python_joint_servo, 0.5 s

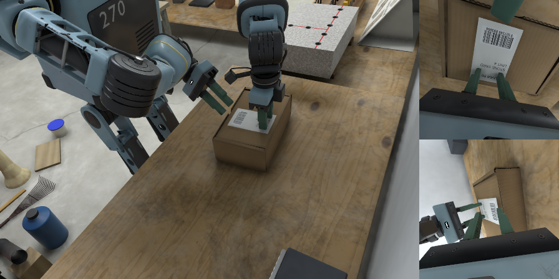R joints 82 9 -117 118 17 -111 30, 378 -40 123, 81 -17 -56, -57 -2 -82, 34. L joints 93 0 -109 64 93 -70 68, 491 -26 96, 0 0 -100, -6 100 0, 36. Torso joints 510. Base. Camera 726 -612 658, -42 58 -70, 87 47 -14
right.servo_j([1.426, 0.151, -2.038, 2.060, 0.293, -1.930, 0.519])
right.gripper.move(0.034)
left.servo_j([1.623, -0.005, -1.903, 1.110, 1.624, -1.227, 1.179])
left.gripper.move(0.036)
torso.move(0.510)
base.move(0.000, 0.000, 0.000)

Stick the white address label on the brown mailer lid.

right.servo_j([1.521, 0.431, -2.160, 2.385, 0.203, -1.959, 0.560])
right.gripper.move(0.070)
left.servo_j([1.653, 0.047, -1.912, 1.306, 1.593, -1.216, 1.321])
